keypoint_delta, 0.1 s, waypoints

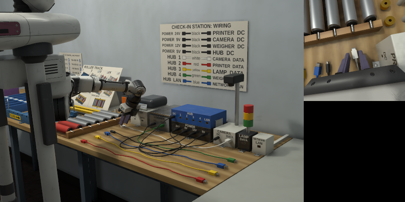R -165 492 1779, -38 86 34, 66 0 75, 27. Base. Camera 523, -1 21 98, 100 4 0

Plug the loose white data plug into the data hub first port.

R502509500499499497498499498 B500499500
